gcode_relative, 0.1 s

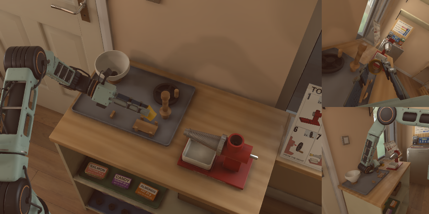R 566 130 133, 51 -81 -28, -51 -55 66, 44. Base. Camera 73 -529 1346, 37 43 -83, 75 -66 0

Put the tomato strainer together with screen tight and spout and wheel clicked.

G91 G1 X-0.8 Y-13.7 Z0.7 A-3.8 B-0.1 C1.6 S34.7
